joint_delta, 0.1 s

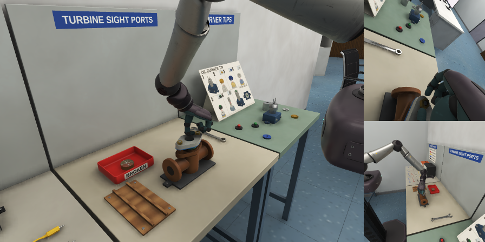R joints -29 72 -36 80 6 57 123, 536 -53 131, 0 0 -100, -48 -88 0, 15, tips 17 26 107, 17 67 108, 7 44 73, -10 40 65, -22 39 57. Torso joints 925. Base. Camera 121 543 505, 58 -71 -40, -78 -63 -1

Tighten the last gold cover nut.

R445455495653371223334499t500500500i500500500m500500500r500500501l501500501 B500500500
